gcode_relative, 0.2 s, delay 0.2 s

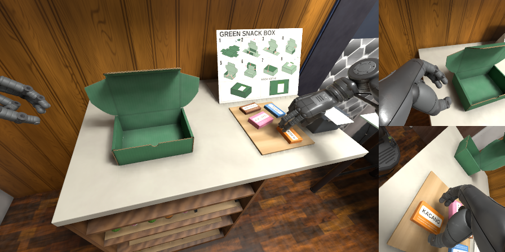R 478 -500 57, 19 1 -98, 1 100 1, 70, tips 15 4 124, 23 89 126, 6 89 125, -10 40 66, -22 39 59. L 497 211 216, 0 -64 -77, -100 -1 0, 26, tips 15 -26 124, 24 -68 126, 6 -67 126, -10 -40 66, -21 -39 60. Base. Head -14 34. Camera 162 -23 446, 69 -20 -69, -24 -97 4

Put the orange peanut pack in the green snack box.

T1 G91 G1 X-0.4 Y0.2 Z0.3 A0.0 B0.0 C0.0 S70.1
T2 G91 G1 X-0.5 Y0.2 Z0.2 A0.0 B0.0 C0.0 S25.9
